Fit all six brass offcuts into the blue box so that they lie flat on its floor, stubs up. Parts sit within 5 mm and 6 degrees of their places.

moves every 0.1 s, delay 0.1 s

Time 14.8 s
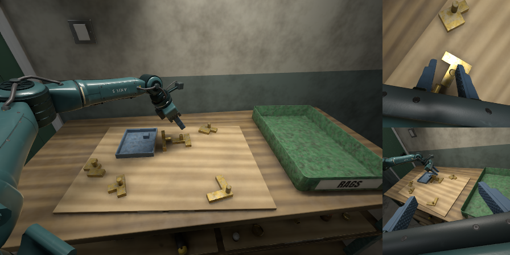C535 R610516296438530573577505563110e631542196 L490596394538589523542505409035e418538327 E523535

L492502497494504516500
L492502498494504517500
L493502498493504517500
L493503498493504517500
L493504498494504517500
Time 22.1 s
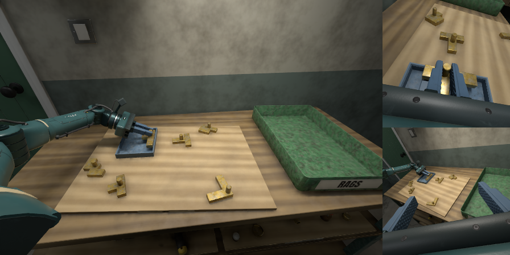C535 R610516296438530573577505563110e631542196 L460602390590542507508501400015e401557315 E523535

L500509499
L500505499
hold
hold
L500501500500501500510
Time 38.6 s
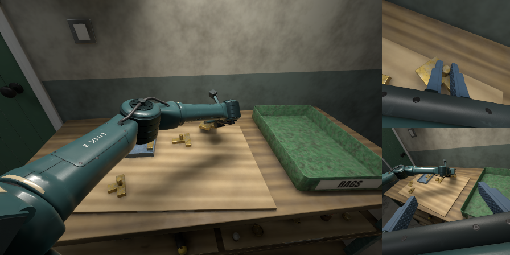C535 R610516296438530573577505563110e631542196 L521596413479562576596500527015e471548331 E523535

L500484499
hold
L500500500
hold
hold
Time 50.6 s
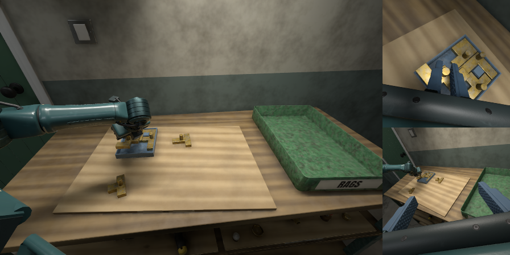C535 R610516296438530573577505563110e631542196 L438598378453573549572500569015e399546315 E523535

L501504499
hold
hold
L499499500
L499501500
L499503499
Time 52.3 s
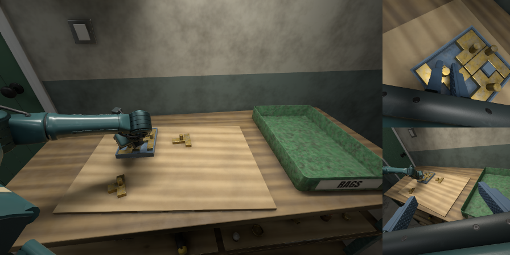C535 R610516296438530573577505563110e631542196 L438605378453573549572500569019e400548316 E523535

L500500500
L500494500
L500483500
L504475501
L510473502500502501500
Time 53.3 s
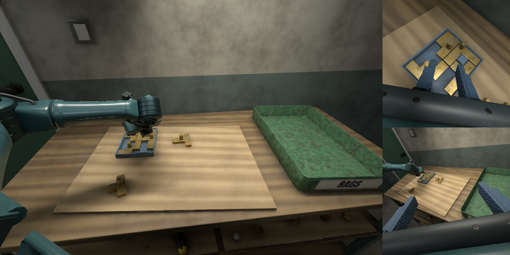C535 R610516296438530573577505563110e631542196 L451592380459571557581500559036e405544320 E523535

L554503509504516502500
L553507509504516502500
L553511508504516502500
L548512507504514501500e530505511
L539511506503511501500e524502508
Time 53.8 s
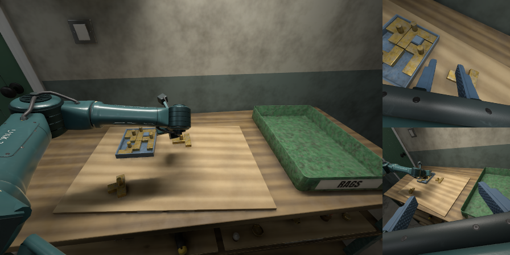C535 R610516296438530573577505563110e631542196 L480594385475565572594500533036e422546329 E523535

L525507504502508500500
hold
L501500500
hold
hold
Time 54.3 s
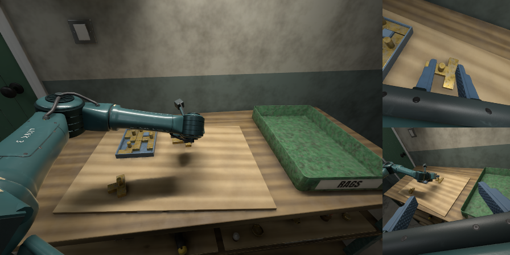C535 R610516296438530573577505563110e631542196 L492597386483562577598500521036e429547331 E523535

L496506503
L494513507501500500492
L494517509
L497517509
L498513507
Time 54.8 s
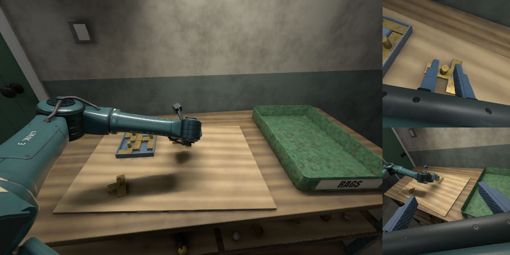C535 R610516296438530573577505563110e631542196 L490604390483562577598500521028e429550331 E523535

L499507504
L500503502
hold
L500500500
L500500500500500500473
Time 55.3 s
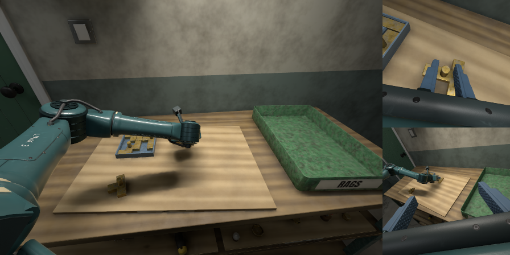C535 R610516296438530573577505563110e631542196 L489606391483561577598500521028e429551331 E523535

hold
hold
hold
L500498499
L500489499
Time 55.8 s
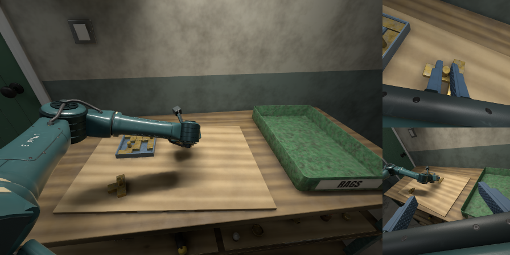C535 R610516296438530573577505563110e631542196 L489606391483562577598500522015e429551330 E523535

L500478500
L500468501
L500465500
L501476500
L500491500
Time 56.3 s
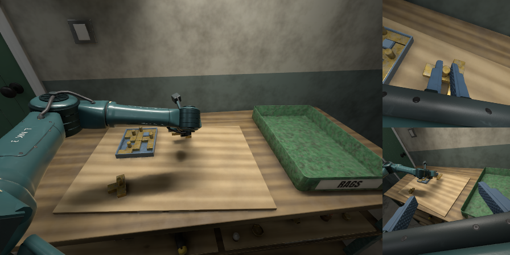C535 R610516296438530573577505563110e631542196 L489593391483562577598500521015e427547330 E523535

hold
hold
L498496498500504500500
L494495497500509500500
L489494496501514500500e470492489
L487495495501517500500
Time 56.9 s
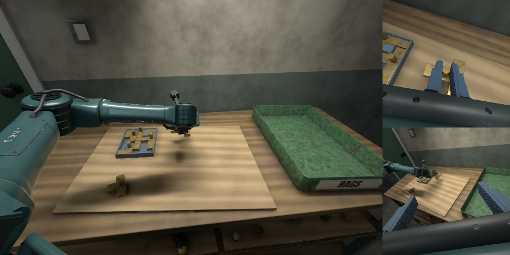C535 R610516296438530573577505563110e631542196 L488592390488562578599500515015e423545329 E523535

L487495495500519500500
L487496495500519500500
L486497495500519500500
L486498494500518500500
L486497494500518500500
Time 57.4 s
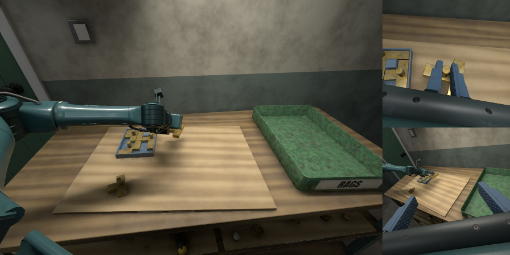C535 R610516296438530573577505564110e631542196 L480590388518562577597500477015e400543316 E523535

L486498494500519500500
L486498495500519500500
L487499495501518500500
L487499494501518500500
L486500494500519500500
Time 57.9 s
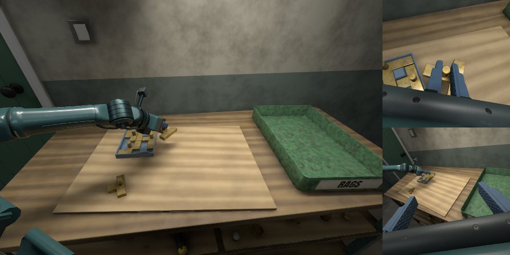C535 R610516296438530573577505563110e631542196 L473590384544562566583500445015e388543304 E523535

L486499494500519500500
L486500494501519500500
L486500494501519500500
L486501494500519500500
L486501493500519500500
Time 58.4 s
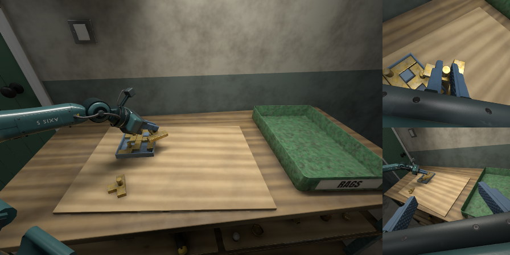C535 R610516296438530573577505563110e631542196 L465590382564562546559500419015e384543298 E523535

L487501493501519500500
L487502493501520500500
L488502494500519500500
L489502495500516500500
L491502495500513500500
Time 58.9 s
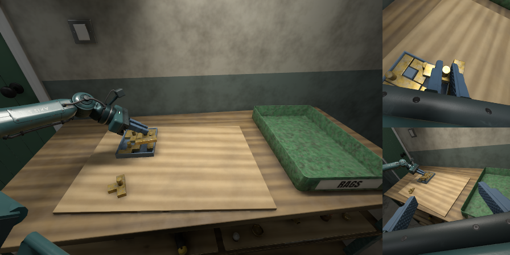C535 R610516296438530573577505563110e631542196 L458591379575562524530500405015e385544299 E523535

L494503496500509499500
L496504498500506499500
L497512499500503500500
L499519499
L500514499
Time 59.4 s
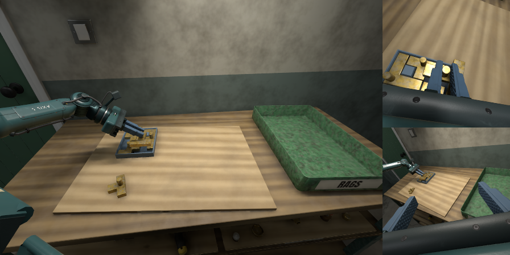C535 R610516296438530573577505563110e631542196 L455596377578561512515500401015e387545302 E523535

hold
L500499500
hold
hold
L499501500
L500502499
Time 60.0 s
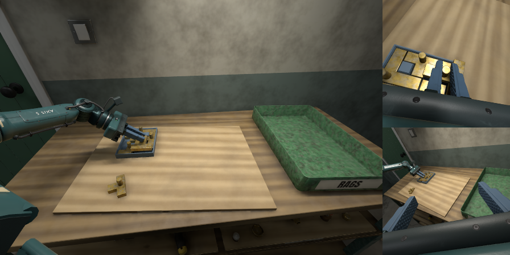C535 R610516296438530573577505563110e631542196 L455599377578561512515500401015e387546302 E523535

L500504499
L500505499
L500506500
L500507500e501497503
L500508500
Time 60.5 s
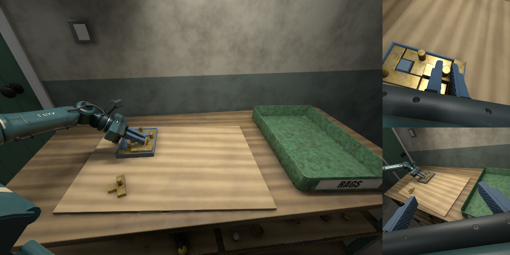C535 R610516296438530573577505563110e631542196 L455602377578561512515500401015e388546303 E523535

L500507500
L500505499
hold
hold
L500501499500500500510
L500501499500500500507
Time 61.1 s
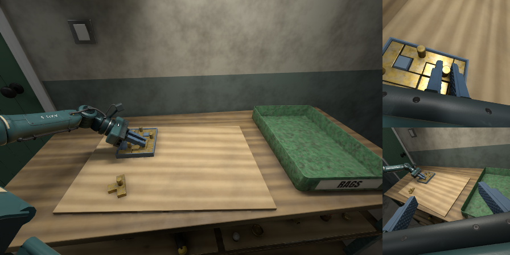C535 R610516296438530573577505563110e631542196 L455605377578561512515500401015e388546304 E523535

hold
hold
L500494500
L500483500
L499475497500501501500
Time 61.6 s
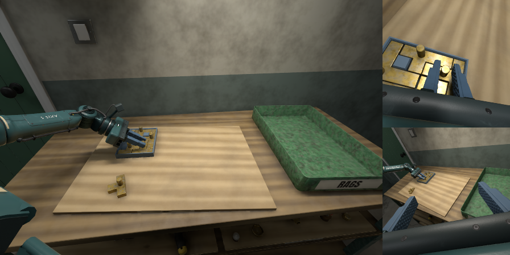C535 R610516296438530573577505563110e631542196 L455604377578561512515500401022e388546303 E523535

L497473490500502502500
L494478479500504502514
L491487468500507503500
L489495458499509504500
L487500451499511505500
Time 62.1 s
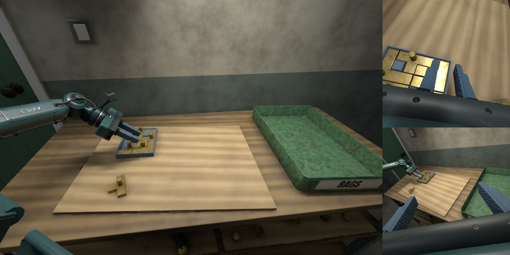C535 R610516296438530573577505563110e631542196 L452593366576565506507501400036e381544293 E523535

L485505447500512505500
L484510445500513505500
L486512450500512505500
L489512461500509504500e494502475
L493509475500506503500e497504484
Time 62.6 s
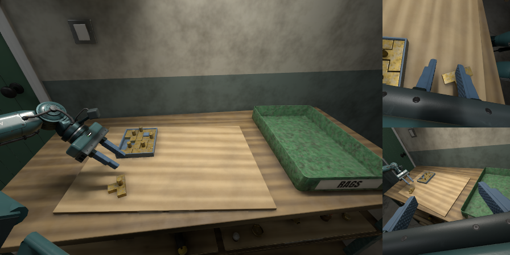C535 R610516296438530573577505564110e631542196 L444596338569572491486501401036e374544275 E523535

L497504489
hold
hold
hold
L504506499499500500500
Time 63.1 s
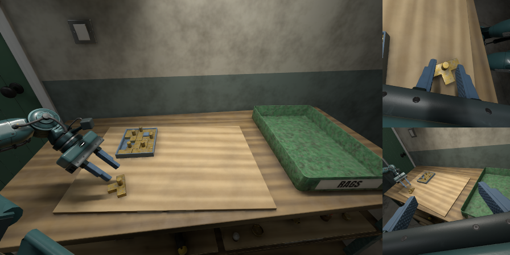C535 R610516296438530573577505563110e631542196 L443598334567573489483501401036e374544273 E523535

L508512498499500500491
L509515498
L508516499
L506513499
L504508499
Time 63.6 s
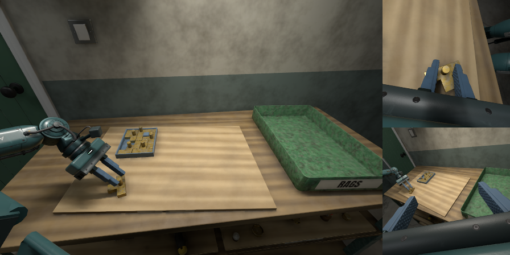C535 R610516296438530573577505563110e631542196 L447605333567573488483500401027e375544277 E523535

hold
hold
hold
L500500500500500500474
hold
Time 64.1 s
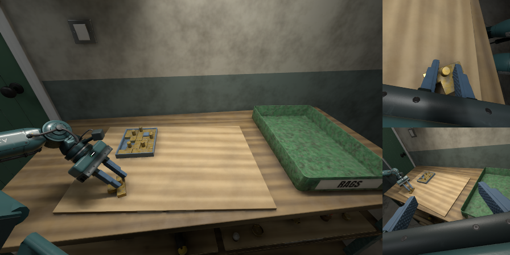C535 R610516296438530573577505563110e631542196 L448606333567573488483500401025e375544277 E523535

hold
hold
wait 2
L500494500
L500484501
L500473501
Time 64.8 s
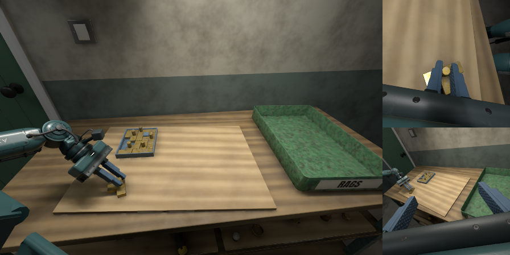C535 R610516296438530573577505563110e631542196 L448606332567573488483499401015e375544277 E523535

L500465500
L500471500
L500486500
hold
L500499500
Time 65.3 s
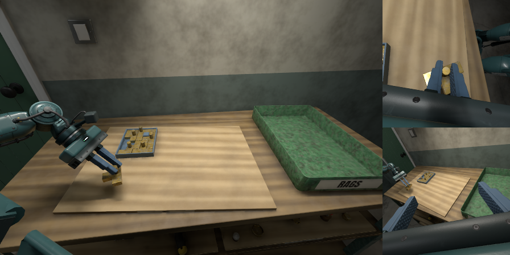C535 R610516296438530573577505563110e631542196 L447593333567573488483500402015e374544274 E523535

hold
L500498502500497500500
L499497505500493500500
L498496508500489500500
L498495510500484500500
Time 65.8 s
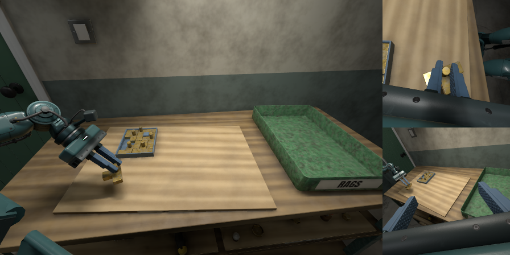C535 R610516296438530573577505563110e631542196 L447592335568573495492500400015e374543272 E523535

L498495512500481500500e499504487
L496496512500481500500e498503488
L496497513500481500500
L496498513500481500500
L497497512500481500500
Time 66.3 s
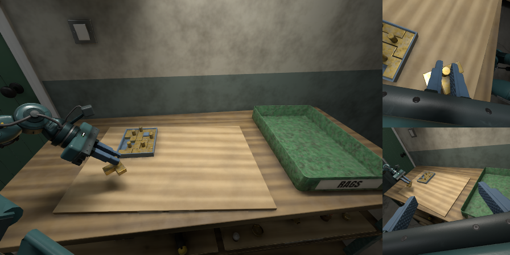C535 R610516296438530573577505563110e631542196 L446591342565573519528499404015e373544266 E523535

L497497512501481500500
L497497512501481500500
L497498512500481500500
L496498513500481500500
L496498513500481500500e500497501
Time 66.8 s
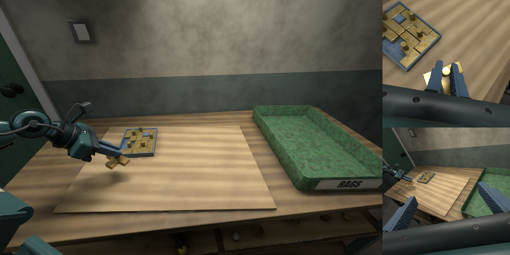C535 R610516296438530573577505563110e631542196 L444590348556573539557500418015e372541264 E523535

L496498512500481499500e501499503
L496498512500481499500e501500505
L496498512500481500500
L496499512500480500500
L496499512500480500500
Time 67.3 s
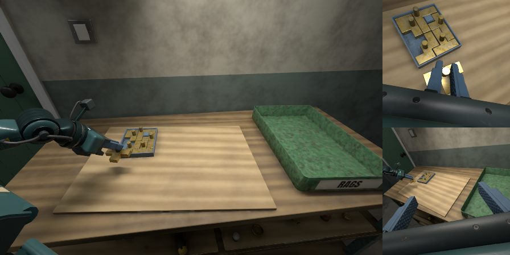C535 R610516296438530573577505563110e631542196 L442589355538573556583500443015e373540266 E523535

L496499512500481500500
L496499512500481499500
L496499512500480499500
L496500511500480500500
L496500511500481500500
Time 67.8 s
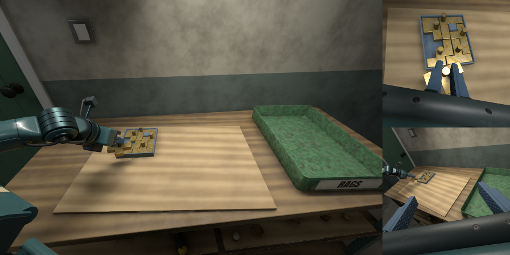C535 R610516296438530573577505563110e631542196 L440590361516573566597500477015e374541275 E523535

L495500511500481500500
L495499511500480500500
L496500511500481500500
L496500511500481500500
L496501511500481500500
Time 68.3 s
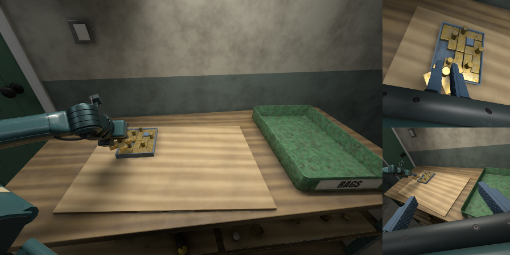C535 R610516296438530573577505563110e631542196 L437590368488573567599500517015e380543291 E523535

L496501511500481500500
L496501511500481500500
L496500510500481500500
L496500510500481500500
L496501510500481500500e518499523
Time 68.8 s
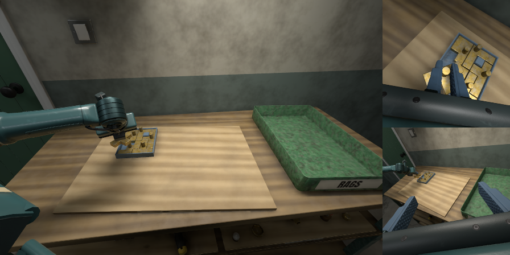C535 R610516296438530573577505563110e631542196 L435591374467573559588500548015e387545302 E523535

L496502510501481500500
L496501510501481500500
L497502510500481500500
L497502510500481500500
L497502509500483500500
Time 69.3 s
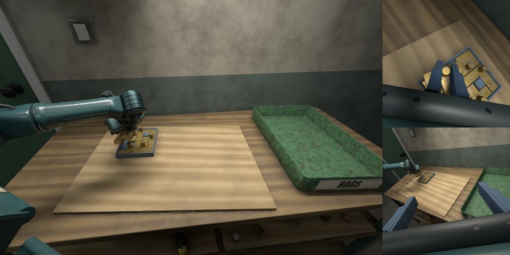C535 R610516296438530573577505563110e631542196 L432592380447573542562500579015e400546315 E523535

L497502507500486500500
L497502506500489500500
L498502504501492500500
L500507502501496500500
L500516500
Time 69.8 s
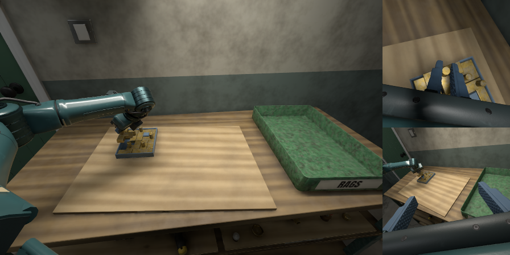C535 R610516296438530573577505563110e631542196 L431595383440573531546500589015e405548320 E523535

L500518500
L500509500
hold
hold
hold
L500500499
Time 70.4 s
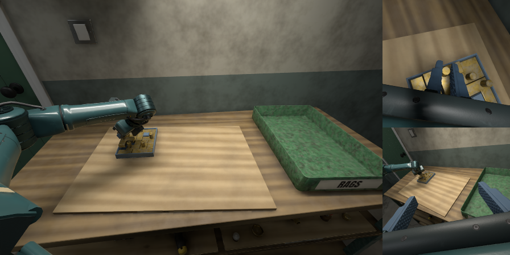C535 R610516296438530573577505563110e631542196 L431600383440573532546500589015e406549320 E523535

L499501499
L499503499
L500504500500499500500
L501506500
L501508500
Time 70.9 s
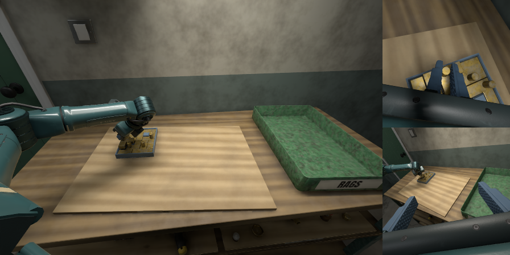C535 R610516296438530573577505563110e631542196 L431602383440573531545500589015e406550320 E523535

L500508500
L500507500
L500504499
hold
hold
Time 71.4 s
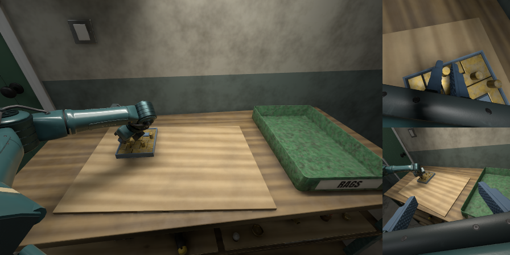C535 R610516296438530573577505563110e631542196 L430606383440573531546500589015e406551320 E523535

L500500500500500500510
L500500500500500500507
hold
hold
L500499500
L500489500
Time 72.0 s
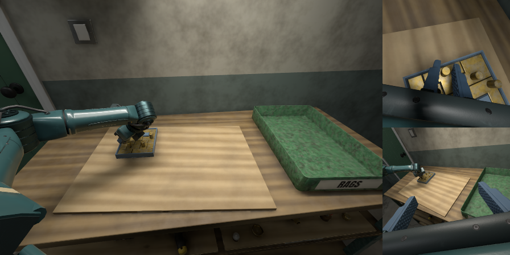C535 R610516296438530573577505563110e631542196 L430605383440573531546500589022e406551320 E523535

L501478500500500500540
L503472499499500500540e501488502
L508472498499500500540
L519475496500500501540
L530479493500500501540
